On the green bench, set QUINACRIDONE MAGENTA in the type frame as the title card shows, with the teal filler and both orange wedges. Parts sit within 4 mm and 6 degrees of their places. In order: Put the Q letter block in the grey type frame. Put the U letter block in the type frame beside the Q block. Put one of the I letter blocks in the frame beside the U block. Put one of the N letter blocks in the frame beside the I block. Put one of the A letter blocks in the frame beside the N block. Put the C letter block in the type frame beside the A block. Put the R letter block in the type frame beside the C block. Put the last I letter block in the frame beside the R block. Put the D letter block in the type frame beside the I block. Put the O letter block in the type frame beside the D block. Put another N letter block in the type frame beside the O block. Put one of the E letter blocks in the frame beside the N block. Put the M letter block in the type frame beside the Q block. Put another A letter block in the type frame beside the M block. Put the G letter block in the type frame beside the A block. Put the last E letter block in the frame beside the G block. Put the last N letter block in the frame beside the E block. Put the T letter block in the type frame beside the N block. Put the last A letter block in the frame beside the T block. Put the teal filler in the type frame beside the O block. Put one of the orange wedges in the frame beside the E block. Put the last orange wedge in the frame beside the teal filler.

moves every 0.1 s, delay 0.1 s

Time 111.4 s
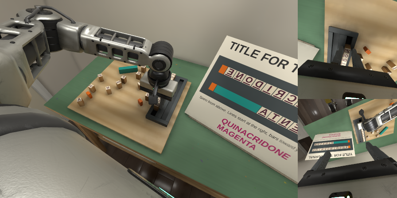C553 R540509311500600500414500552110e568468246 L506608324500600500410500544028e435541331 E532553

L505490533500526500500
L507497545500536500500
L508500552500542500500e513492504
L508500554500544500500
L507502550501541500500
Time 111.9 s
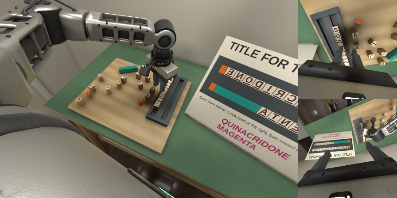C553 R540509311500600500414500552110e568468246 L509604344500600500446500584028e439537333 E532553

L506504542501536500500
L504505530501526500500
L503506518501515500500
L501506509500508500500
L500504504
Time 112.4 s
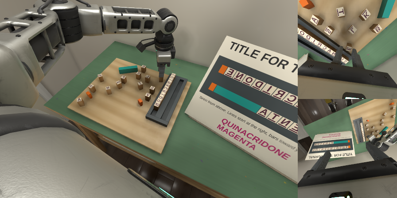C553 R540509311500600500414500552110e568468246 L512606363500600500499500600028e447537334 E532553

L500502501501501500500
L501500500
hold
hold
L500504500
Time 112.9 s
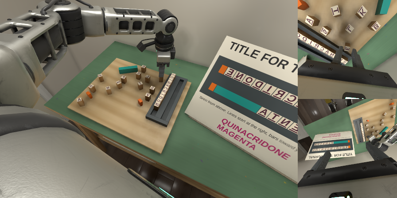C553 R540509311500600500414500552110e568468246 L512607365500600500503500600028e448538334 E532553

L500509500
L500512500
L500513499
L500510499
L500507500
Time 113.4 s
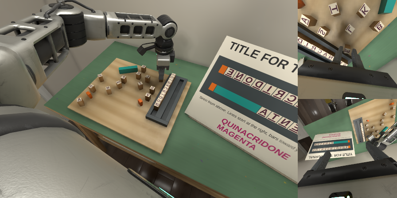C553 R540509311500600500414500552110e568468246 L512611364500600500503500600028e449540334 E532553

hold
hold
L499500500500500500482
hold
hold
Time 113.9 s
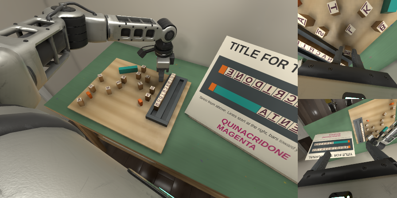C553 R540509311500600500414500552110e568468246 L512613364500600500503500600020e449541333 E532553

hold
hold
L500500500500500500493
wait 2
L500493500
L500485500
L500477501
L500473499500499500500e495484502
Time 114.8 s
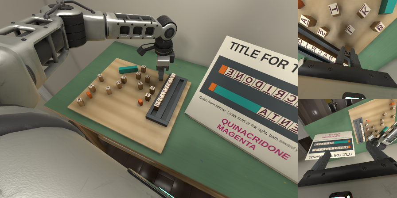C553 R540509311500600500414500552110e568468246 L512610364500600500502500600017e448540334 E532553

L499476490500493500500
L496484478499485500500
L493492462499473500500
L490498449500464500500
L489500442500459500500
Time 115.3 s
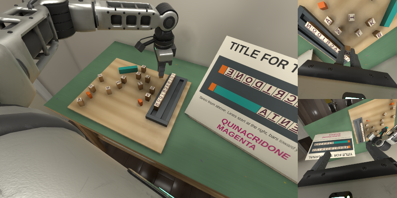C553 R540509311500600500414500552110e568468246 L510600355500600500479500598017e442534334 E532553

L489500440499457500500
L490502443499459500500e488503497
L491504450499464500500e493503498
L493505463499473500500
L495507477499483500500
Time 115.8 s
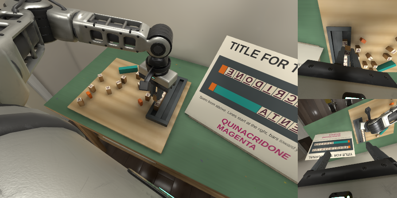C553 R540509311500600500414500552110e568468246 L505600324500600501418500557017e433536332 E532553

L499512491499492500500
L501517499
L501514502
L501507502
L501503501
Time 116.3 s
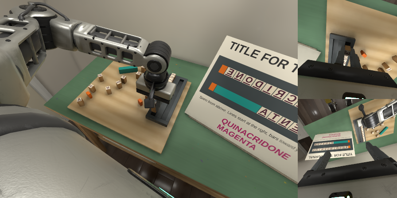C553 R540509311500600500414500552110e568468246 L504606319500600500410500543017e433540331 E532553

hold
hold
hold
L500501501
L500502501
L500504500
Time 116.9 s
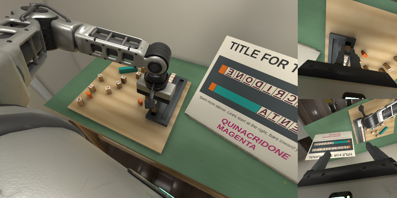C553 R540509311500600500414500552110e568468246 L504608319500600500410500544017e434540331 E532553

L500505500
L500505501
L501505501
L501505501
L501505501
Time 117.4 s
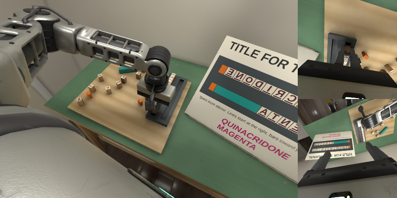C553 R540509311500600500414500552110e568468246 L504610320500600500410500544017e434541331 E532553

L500505501
hold
hold
L500500500500500500511
hold
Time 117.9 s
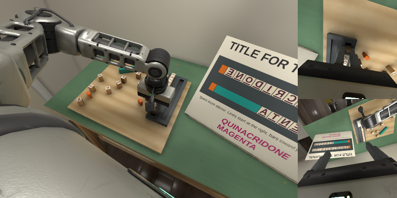C553 R540509311500600500414500552110e568468246 L504612320500600500410500544017e434542331 E532553

hold
hold
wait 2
L500491500
L499483501
L492481505500503500500
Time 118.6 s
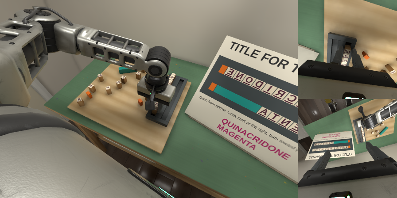C553 R540509311500600500414500552110e568468246 L504609320500600500410500544028e434542331 E532553

L483484509500508500500
L470490516500514500500
L459497522500520500500
L451500526500523500500
L447501527500525500500e457484476
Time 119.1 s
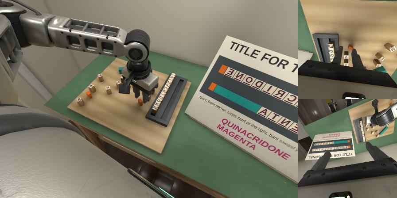C553 R540509311500600500414500552110e568468246 L489603328501600500424500565028e420536327 E532553

L446500528500526500500
L448500528500526500500
L453503524500523501500
L461504520501519501500
L473505514501513500500
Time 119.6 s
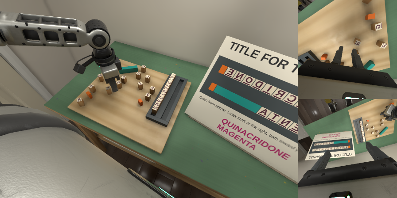C553 R540509311500600500414500552110e569468246 L461604342500600500460501591028e400530313 E532553

L484506509500508500500
L492505504500504501500
L497503501
hold
hold
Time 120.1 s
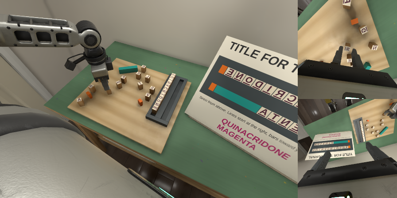C553 R540509311500600500414500552110e569468246 L455607346500600500470500595028e397529309 E532553

hold
L500504500
L500509500
L500512500
L500513500
L501510500
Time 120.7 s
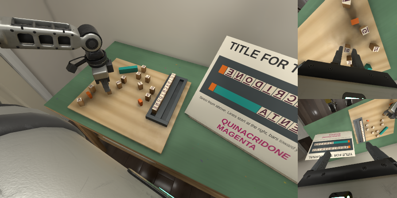C553 R540509311500600500414500552110e568468246 L455610346500600500470500595028e397530310 E532553

L500506500
L500503500
hold
hold
L500500500500500500482
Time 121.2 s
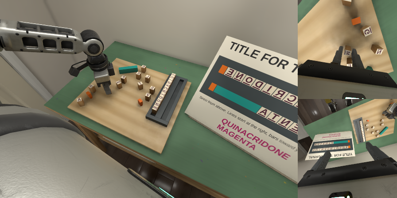C553 R540509311500600500414500552110e568468246 L455613346500600500470500595028e398531311 E532553

hold
hold
hold
hold
L500500500500500500493
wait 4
L500493500
L500485500
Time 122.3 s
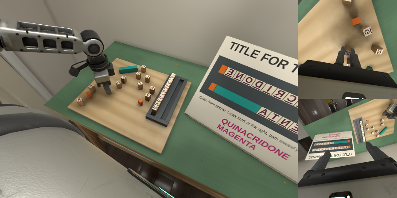C553 R540509311500600500414500552110e568468246 L455613346500600500470500595017e398531311 E532553

L500477500
L501473500
L508477502500498500500
L519484503500495500500
L534492505500490500500
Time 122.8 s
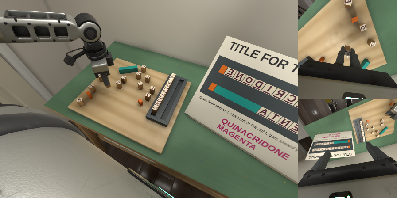C553 R540509311500600500414500552110e569468246 L458601346500600500467500595017e397529310 E532553

L546498507500487500500
L553500509500485500500e541504533
L557500509500483500500e545504531
L559499509500482500500e551508528
L559500508500483499500e552508523
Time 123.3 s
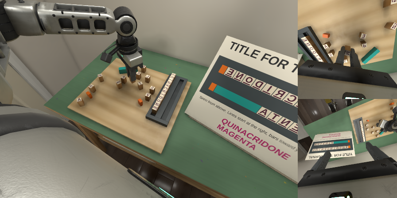C553 R540509311500600500414500552110e568468246 L485600350500600500443500582017e415531325 E532553

L559500509501483499500e552506518
L559500509501483500500e555504514
L559500509500483500500
L557500509500483499500
L551502508501485499500
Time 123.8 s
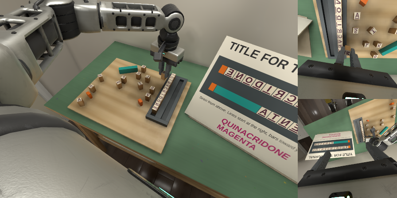C553 R540509311500600500414500552110e568468246 L517600355499600499419500559017e446535334 E532553

L542504507501487499500
L529506506501491500500
L516507504501495500500
L507512503
L503517504
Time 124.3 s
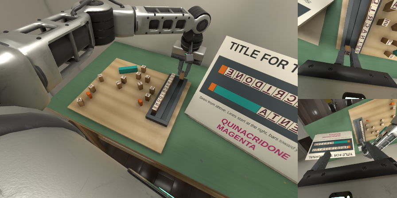C553 R540509311500600500414500552110e568468246 L534603358500600500410500543017e467538333 E532553

L501514503
L501506502
hold
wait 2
L499501501
L500503501
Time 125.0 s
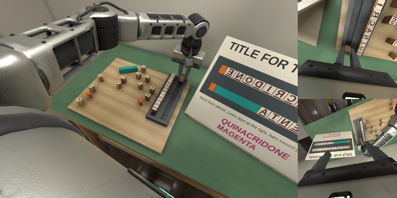C553 R540509311500600500414500552110e568468246 L535607359500600500410500544017e469540332 E532553

L500504500
L500504500
L500505500
L500505500
L500505501
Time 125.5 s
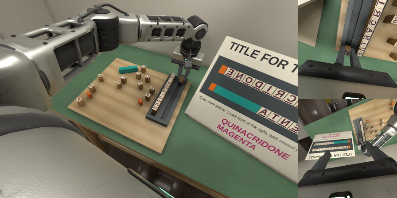C553 R540509311500600500414500552110e569468246 L535609359500600500410500544017e470541331 E532553

L500506501
L500506501
hold
hold
L500500500
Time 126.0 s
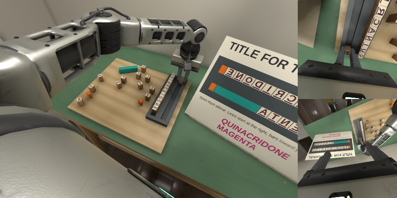C553 R540509311500600500414500552110e568468246 L535612360500600500410500544017e470543331 E532553

hold
L500500500500500500511
hold
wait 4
L500492500e499492502
L499483499500499500500
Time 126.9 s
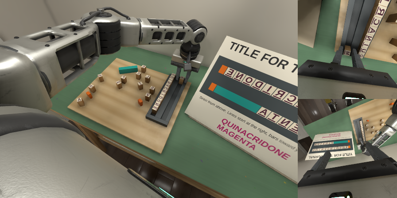C553 R540509311500600500414500552110e568468246 L535612360500600500410500544028e470543331 E532553

L494480497500492500500
L487483492500484500500
L478490486500472500500
L469497481499462500500
L463501478499455500500
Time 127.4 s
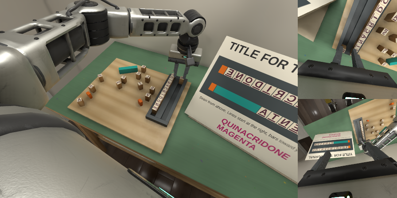C553 R540509311500600500414500552110e568468246 L530604356500600501402500520028e462538334 E532553

L461500476500451500500e457498500
L460500475500450500500
L460501475499451500500
L464503478499456500500
L471504482499463500500
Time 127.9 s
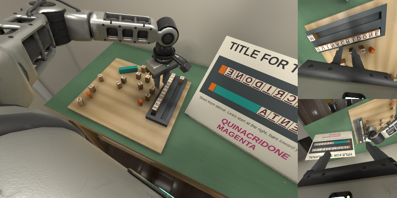C553 R540509311500600500414500552110e569468246 L508604343500600501423500436028e438539332 E532553

L481506487499474500500
L488507493500485500500
L494505497500493501500
L497503498499497501500
hold
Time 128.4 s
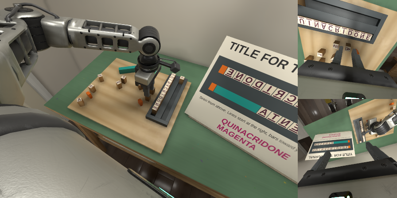C553 R540509311500600500414500552110e569468246 L498606337500600501457500410028e428540329 E532553

L500501500500500500500
hold
hold
L500504500
L500508500e502499501
L500512500
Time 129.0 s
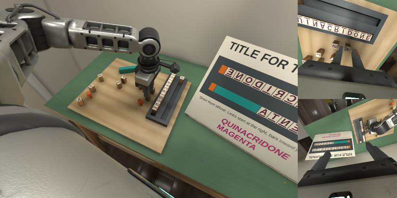C553 R540509311500600500414500552110e568468246 L498608337500600500458500409028e428540329 E532553

L500512501
L500510500
L500506500
L500503500
hold
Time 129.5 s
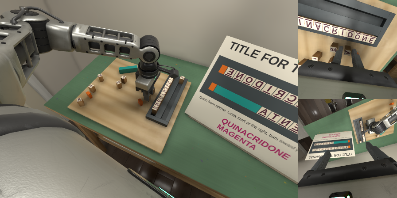C553 R540509311500600500414500552110e568468246 L498613337500600500458500409028e429541329 E532553

hold
L500500500500500500482
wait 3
L500500500500500500493
hold
hold
L500493500
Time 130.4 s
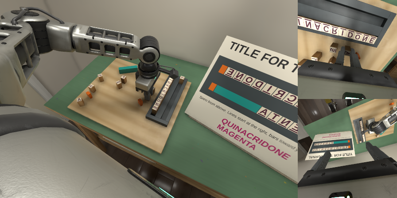C553 R540509311500600500414500552110e568468246 L498613337500600500458500409017e429542329 E532553

L500485500
L500477500
L501473500500501500500
L506477503500507500500
L512484506500516500500
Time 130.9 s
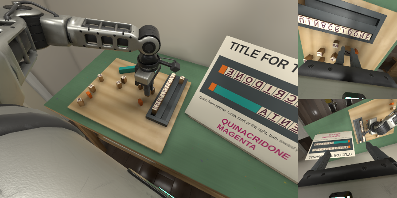C553 R540509311500600500414500552110e568468246 L498604337500600500457500410017e427538330 E532553

L521492510500528500500
L529497515500538500500
L535500517500545500500e535498508
L537500518500549500500e539495507
L537500519501550500500
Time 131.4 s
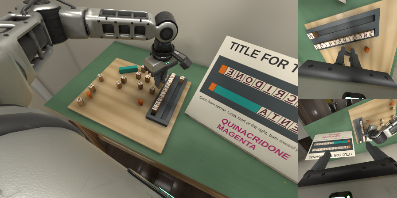C553 R540509311500600500414500552110e568468246 L511600343500600500415500448017e440537333 E532553

L537500518501549499500
L533502516500544499500
L527504514500537500500
L518505510501526500500
L511507505501516500500
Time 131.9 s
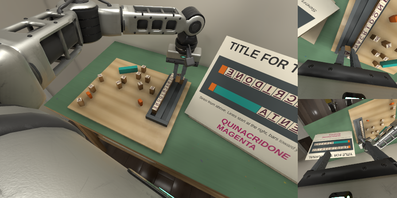C553 R540509311500600500414500552110e568468246 L530601352500600499405500530017e461537334 E532553

L505513504
L502517503500502500500
L501513503
L501506502
hold
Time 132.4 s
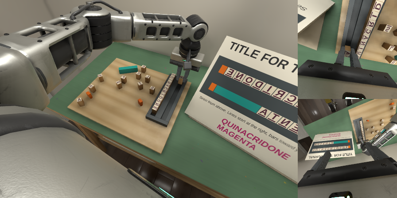C553 R540509311500600500414500552110e568468246 L533607355500600500410500544017e465540333 E532553

hold
hold
L500501500
L500502500
L500503500
L500504500
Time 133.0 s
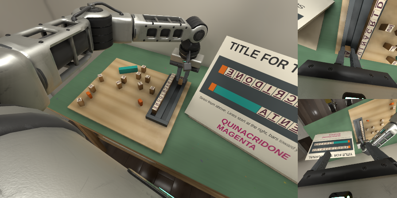C553 R540509311500600500414500552110e568468246 L533608355500600500410500543017e466541332 E532553

L500505500
L500505501
L500505501e501499500
L500506501
L501505501
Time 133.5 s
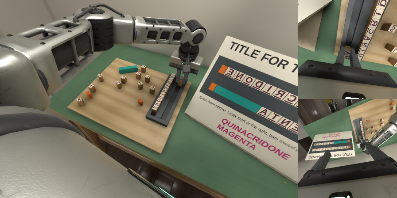C553 R540509311500600500414500552110e568468246 L533611355500600500410500543017e466541332 E532553

hold
hold
hold
L500500500500500500511
hold
hold
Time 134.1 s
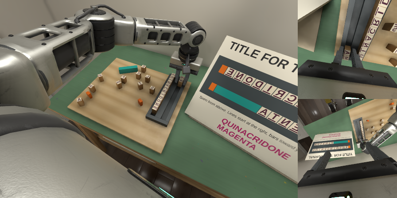C553 R540509311500600500414500552110e568468246 L533612355500600500410500543028e467542332 E532553

hold
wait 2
L500492500
L498484499
L491481499
L481483499
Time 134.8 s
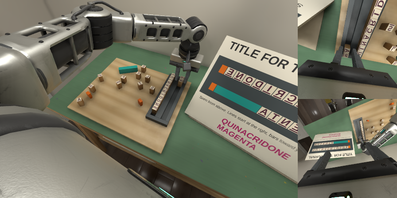C553 R540509311500600500414500552110e568468246 L532607355500600500410500544028e466540333 E532553

L466490499500501499500
L453497497500502500500
L444501496e445495498
L441501496499502500500e444492494
L440500496499502500500
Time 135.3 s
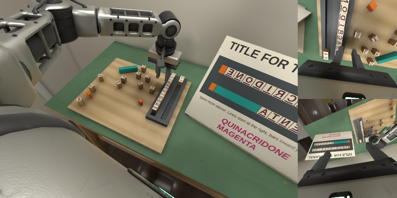C553 R540509311500600500414500552110e568468246 L509604354500600501411500545028e444537334 E532553

L439500496500502500500
L439501496500502500500
L439500496499502501500
L439500497499502501500
L440500497
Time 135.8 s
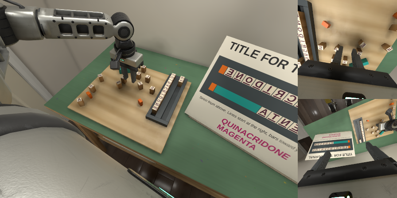C553 R540509311500600500414500552110e569468246 L476604352500600500413500549028e414533324 E532553

L440500496500501500500
L441500496500502500500
L447502497
L456505497500501501500
L470506498
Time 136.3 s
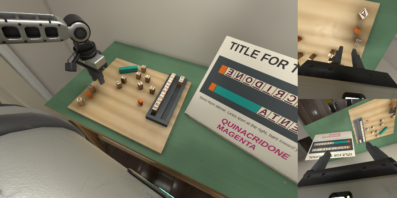C553 R540509311500600500414500552110e569468246 L445604350501600500414500551028e393528306 E532553

L482506499
L491505500
L496503500
hold
hold
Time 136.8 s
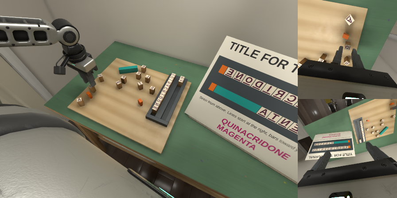C553 R540509311500600500414500552110e569468246 L437607349500600500414500552028e390526301 E532553

hold
L500505500
L500509500500501500500
L500512500
L501512500
L500510500
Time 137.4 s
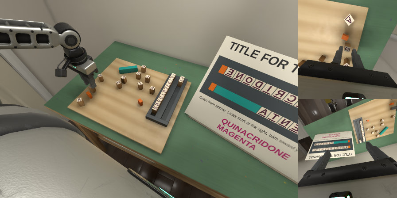C553 R540509311500600500414500552110e568468246 L437610349500600500415500552028e391527302 E532553

L500507500
hold
hold
L500500501500500500482
hold
